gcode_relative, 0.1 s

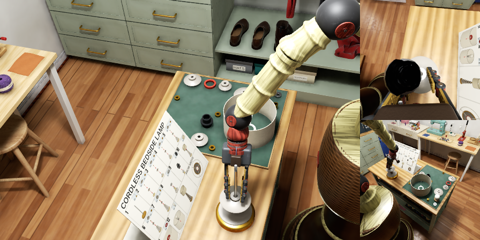R 478 244 148, -3 43 -90, 100 5 -1, 35. Base. Camera 385 994 1383, 21 -63 -75, -97 -21 -9

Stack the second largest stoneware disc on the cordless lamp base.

G91 G1 X-0.2 Y0.0 Z-10.3 A0.0 B0.0 C0.0 S24.4
